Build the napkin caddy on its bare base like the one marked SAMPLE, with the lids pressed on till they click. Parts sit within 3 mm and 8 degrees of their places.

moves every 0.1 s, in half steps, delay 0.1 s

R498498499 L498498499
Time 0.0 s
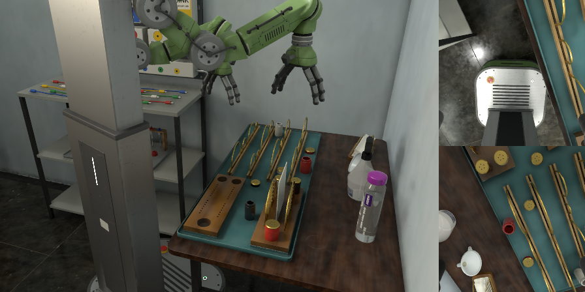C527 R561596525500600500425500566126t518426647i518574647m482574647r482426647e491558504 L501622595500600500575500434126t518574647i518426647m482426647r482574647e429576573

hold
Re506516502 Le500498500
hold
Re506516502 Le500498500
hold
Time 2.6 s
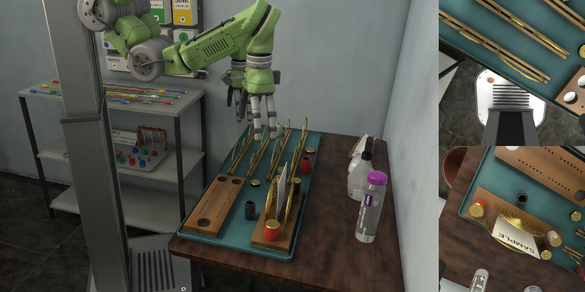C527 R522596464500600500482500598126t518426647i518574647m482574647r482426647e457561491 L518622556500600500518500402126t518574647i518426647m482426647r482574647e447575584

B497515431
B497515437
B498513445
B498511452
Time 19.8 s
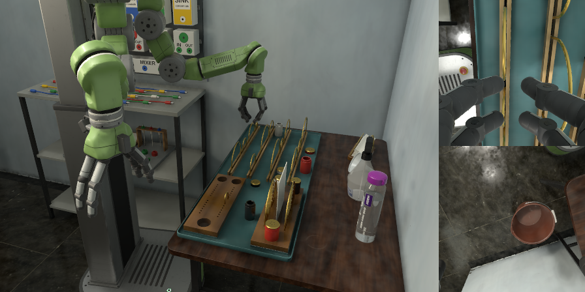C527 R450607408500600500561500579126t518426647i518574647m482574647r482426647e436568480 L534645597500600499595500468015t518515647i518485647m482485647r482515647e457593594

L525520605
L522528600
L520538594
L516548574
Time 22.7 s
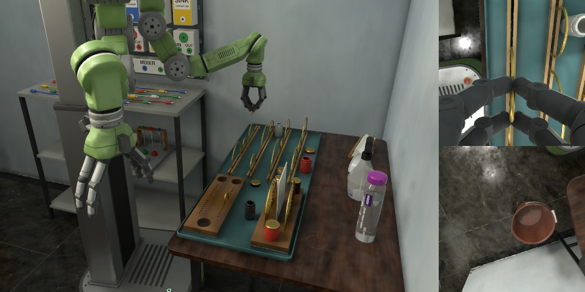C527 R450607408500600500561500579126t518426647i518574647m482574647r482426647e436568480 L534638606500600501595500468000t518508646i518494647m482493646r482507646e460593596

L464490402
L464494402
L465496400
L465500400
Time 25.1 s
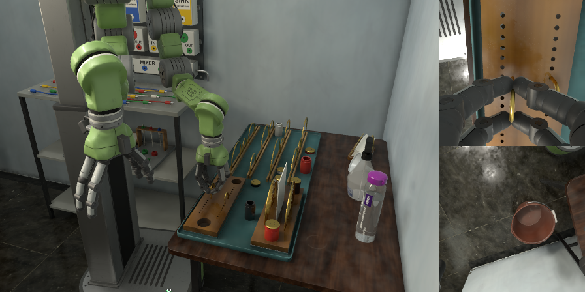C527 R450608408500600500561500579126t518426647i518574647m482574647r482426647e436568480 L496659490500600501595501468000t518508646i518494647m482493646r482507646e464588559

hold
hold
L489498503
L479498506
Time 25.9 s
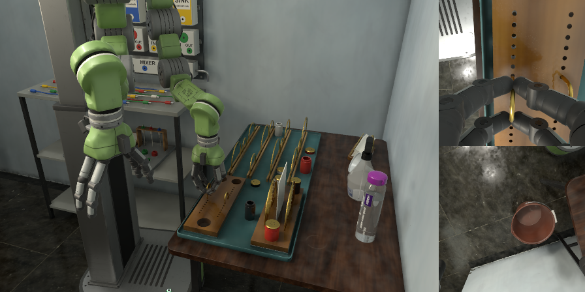C527 R450607408500600500561500579126t518426647i518574647m482574647r482426647e436568480 L493659490500600500595500468000t518508646i518494647m482493646r482507646e462589561

L499504502
hold
L498502501
L498504501
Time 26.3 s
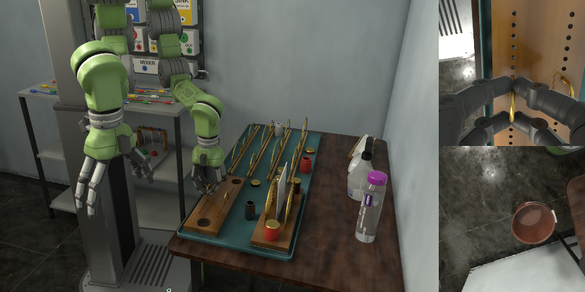C527 R450607408500600500561500579126t518426647i518574647m482574647r482426647e436568480 L493660490500600500595500468000t518508646i518494647m482493646r482507646e462589561

L499504502
L499502502
hold
hold
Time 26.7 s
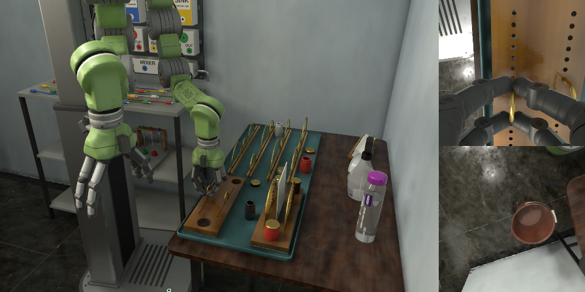C527 R450607408500600500561500579126t518426647i518574647m482574647r482426647e436568480 L493661490500600500595500468000t518508646i518494647m482493646r482507646e462589561

hold
L499506502
L499512502
L499514502
L499514502
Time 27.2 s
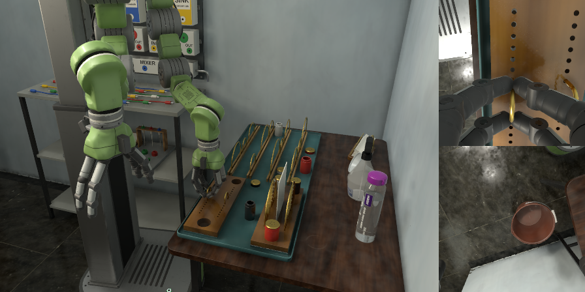C527 R450607408500600500561500579126t518426647i518574647m482574647r482426647e436568480 L493662490500600500595500468000t518508646i518494647m482493646r482507646e462589560

hold
L498500501
hold
hold
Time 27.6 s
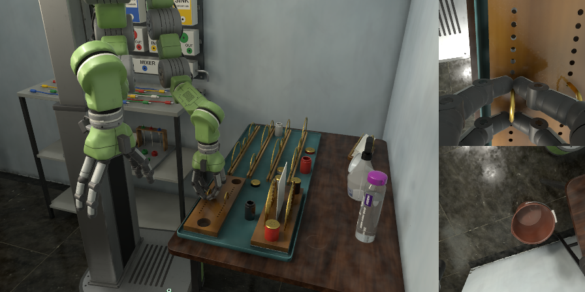C527 R450607408500600500561500579126t518426647i518574647m482574647r482426647e436568480 L493664490500600500595500468000t518508646i518494647m482493646r482507646e463589560

Lt500497499i500504498m500503499r500497499
Lt500499500i500501500m500501500r500499500
Lt500501500i500499500m500499500r500501500
Lt500501500i500499500m500499500r500501500
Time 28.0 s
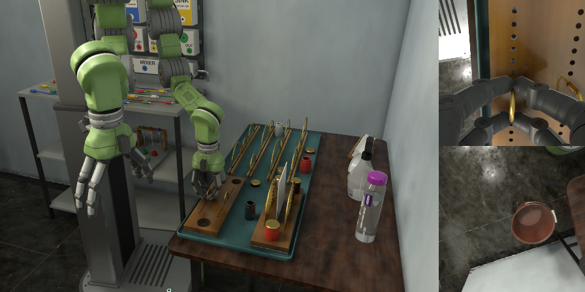C527 R450607408500600500561500579126t518426647i518574647m482574647r482426647e436568480 L493664490500600500595500468000t518509647i518492647m482492646r482508647e462589560

Lt500502500i500498500m500498500r500502500
Lt500503500i500498500m500497500r500503500
Lt500506500i500493500m500494500r500506500
Lt500504500
Lt500503500r500504500
hold
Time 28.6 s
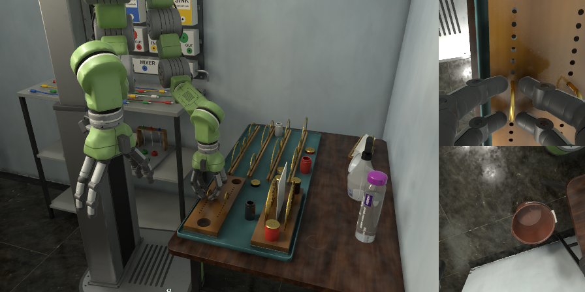C527 R450607408500600500561500579126t518426647i518574647m482574647r482426647e436568480 L493664490500600500595500468011t518514647i518487647m482487646r482513647e462589560

L499496502m500499500
L499476502r500501500
L502454507
L514440523
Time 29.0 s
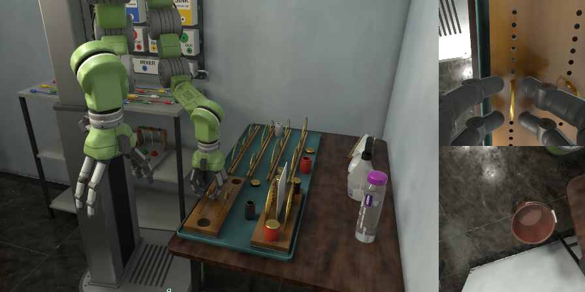C527 R450607408500600500561500579126t518426647i518574647m482574647r482426647e436568480 L493662490500600500595500468014t518515647i518485647m482485646r482514647e462589561

L530438540
L543444559
L554454572
L560464578
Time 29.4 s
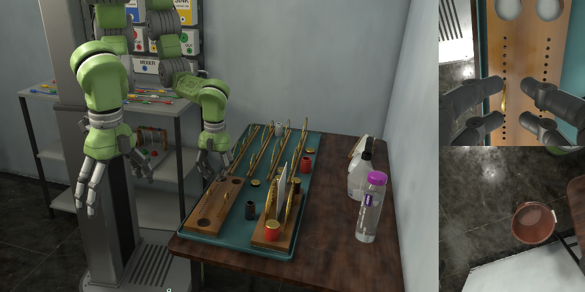C527 R450607408500600501561500579126t518426647i518574647m482574647r482426647e436568480 L499649498500600499595500468014t518515647i518485647m482485646r482515647e463591567

L562470581
L562476581
L563480581
L563484583
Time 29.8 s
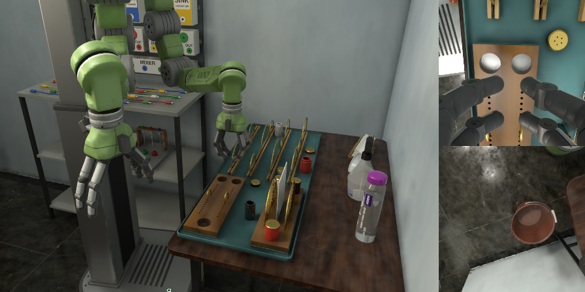C527 R450607408500600501561500579126t518426647i518574647m482574647r482426647e436568480 L512642515500600499595500468014t518515647i518485647m482485646r482515647e464592574

L563486583
L564492586
L565494584
L563498583
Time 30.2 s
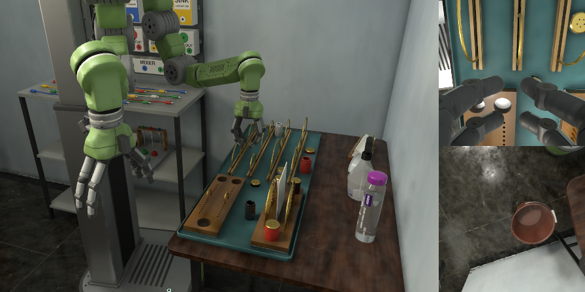C527 R450607408500600501561500579126t518426647i518574647m482574647r482426647e436568480 L526639533500600499595500468014t518515647i518485647m482485646r482515647e467592580

L563500583
L561504583
L563508583
L561514583
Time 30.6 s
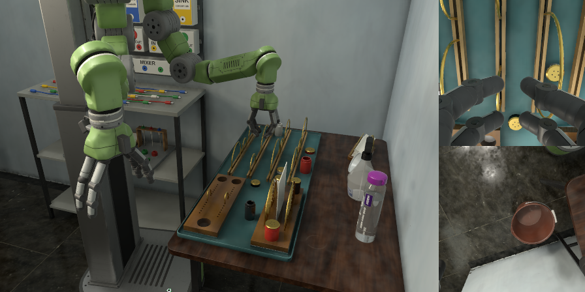C527 R450607408500600501561500579126t518426647i518574647m482574647r482426647e436568480 L540640551499600499595501468014t518515647i518485647m482485646r482515647e472591583

L562520581
L558532578
L554544572
L545558559
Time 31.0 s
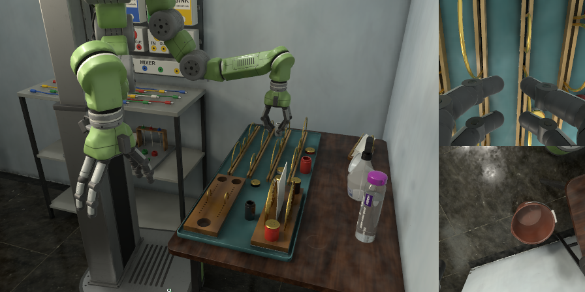C527 R450607408500600500561500579126t518426647i518574647m482574647r482426647e436568480 L554645569499600500595501468014t518515647i518485647m482485646r482515647e480589587

L531568543
L516562524
L504546507
L498524499
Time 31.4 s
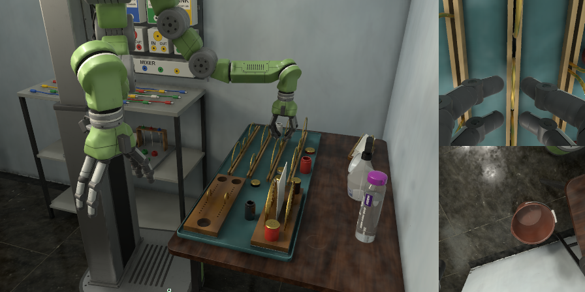C527 R450607408500600500561500579126t518426647i518574647m482574647r482426647e436568480 L562658579499600500595501468014t518515647i518485647m482485646r482515647e486587589

hold
hold
hold
Lt500497500i500504500m500502500r500497500
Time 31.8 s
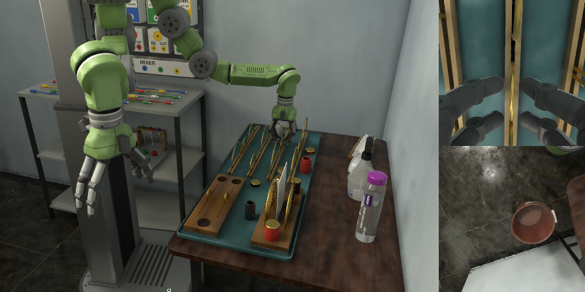C527 R450607408500600500561500579126t518426647i518574647m482574647r482426647e436568480 L561661578500600500595500468014t518515647i518485647m482485646r482515647e486588589

Lt500495500i500506500m500505500r500495500
Lt500495500r500495500
Lt500495500i500506499m500505500r500495500
Lt500495500i500506500m500505500r500495500
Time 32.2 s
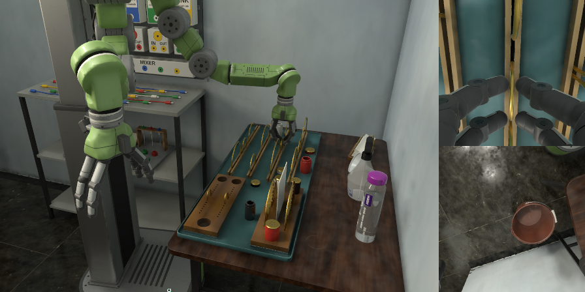C527 R450607408500600500561500579126t518426647i518574647m482574647r482426647e436568480 L562661578500600500595500468004t518510647i518490647m482489647r482511647e486588589

Lt500495500i500506500m500505500r500495500
Lt500499500i500502500m500501500r500497500
Lt500496497i500507496m500505497r500494497
L499496502t500495497i500508495m500506496
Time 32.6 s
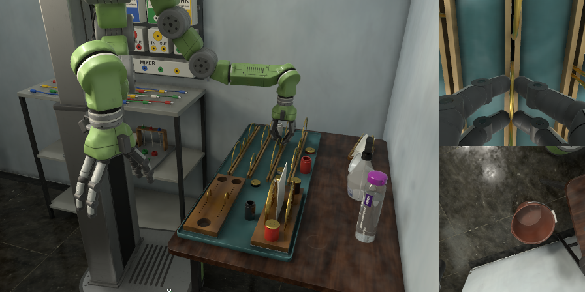C527 R450607408500600500561500579126t518426647i518574647m482574647r482426647e436568480 L562661578500600500595500468001t518508648i518491648m482491647r482508648e486588589

L498478501i500507496m500506497
L494456498t500496498
L481438486
L467424471
